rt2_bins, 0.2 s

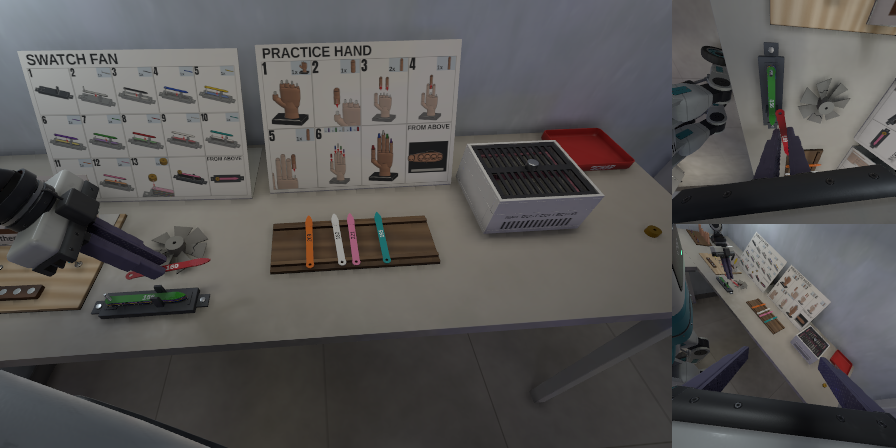R 300 -362 423, 54 56 -63, 83 -47 29, 128. L 340 384 86, 24 -39 -89, 85 53 0, 12. Base. Head 17 49. Camera 145 23 517, 63 19 -75, 29 -96 0

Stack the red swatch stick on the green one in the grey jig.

0 128 128 128 128 128 128 0 110 147 122 127 128 107 236 128 128 128 128 128
